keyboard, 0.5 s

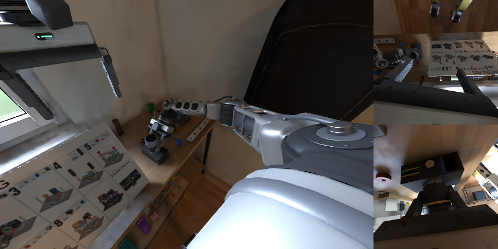R -161 468 379, -41 71 -57, 81 0 -58, 56. L -202 127 218, 0 100 0, -76 0 -65, 110. Base. Head -40 41. Camera 538, 0 66 75, 100 0 0

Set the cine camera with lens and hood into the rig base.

R> d3 r24 w4 i1 q1 j1 x10
